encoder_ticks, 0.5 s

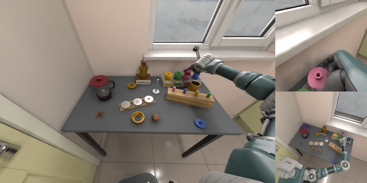R joints 103 71 -110 76 -127 48 -67, 662 -554 137, 61 15 -78, 23 -97 -1, 35, tips 15 11 124, 14 79 125, 6 43 69, -10 41 62, -22 40 56. Torso joints 613. Base. Head -13 44. Camera 133 -24 518, 70 -16 -70, -22 -97 0
3218,2858,800,2911,607,2598,1281,35,15,11,124,14,79,125,6,43,69,-10,41,62,-22,40,56,613,0,0,2048,1901,2549

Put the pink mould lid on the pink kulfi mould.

3188,2844,796,2874,592,2577,1307,32,15,13,124,15,77,125,6,43,72,-9,41,64,-21,39,57,613,0,0,2048,1901,2549
